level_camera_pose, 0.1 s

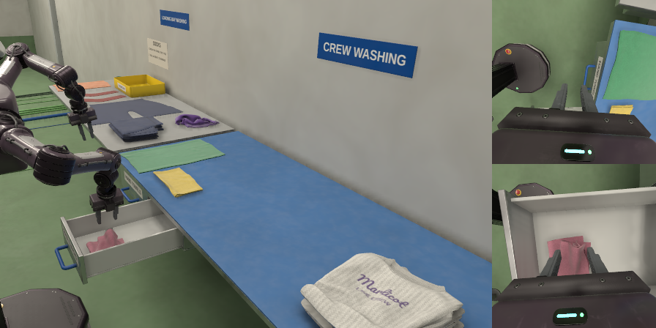R -510 823 1386, -16 96 24, 83 0 56, 50. L -696 637 1781, 12 99 8, 83 -14 54, 25. Base. Camera 1629, 1 39 92, 100 -2 0
R372706597484596524583500556050 L326659695512599508583486554025 B500500500

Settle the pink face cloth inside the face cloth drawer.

R373697599490598515583500556051
